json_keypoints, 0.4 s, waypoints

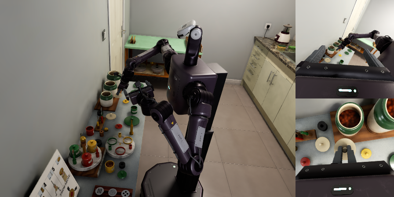R 401 -471 914, 38 -14 -92, -35 -94 0, 13. L 361 63 1279, 9 -99 -10, -95 -12 28, 110. Base. Camera 542 993 1832, -22 -81 -55, -97 22 7
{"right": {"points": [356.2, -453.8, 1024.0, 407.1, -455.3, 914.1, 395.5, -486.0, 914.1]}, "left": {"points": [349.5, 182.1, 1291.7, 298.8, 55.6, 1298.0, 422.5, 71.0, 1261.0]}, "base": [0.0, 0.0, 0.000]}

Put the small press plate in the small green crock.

{"right": {"points": [419.3, -497.4, 1038.8, 469.4, -500.2, 929.0, 460.6, -525.8, 929.0]}, "left": {"points": [349.8, 181.7, 1291.6, 299.3, 55.1, 1297.8, 423.0, 70.5, 1261.0]}, "base": [0.0, 0.1, 0.000]}
